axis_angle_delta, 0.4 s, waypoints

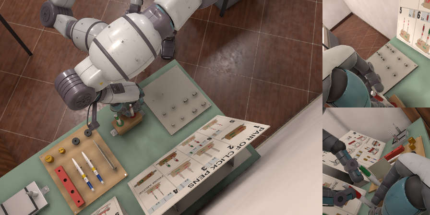R 840 61 874, 66 71 -25, 73 -68 0, 0, tips 22 44 153, 25 70 155, 9 55 80. L 850 65 943, 0 0 -100, 61 -80 0, 17, tips 22 -40 153, 34 -78 154, 9 -77 154. Base. Camera 1156 226 1838, -34 -5 -94, -17 99 0

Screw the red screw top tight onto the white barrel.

right position: 0.0 0.1 0.0; gripper: 0.1; thumb: 0.0 0.5 -0.1; index: 0.1 -0.6 -0.2; middle: 0.0 0.0 0.0
left position: 0.1 0.0 0.0; rotation: -0.44 -0.50 -0.75 0.1; gripper: 0.8; thumb: 0.0 -0.5 0.0; index: 0.0 0.3 0.0; middle: 0.0 0.7 0.0
base: 0.0 0.0 0.0
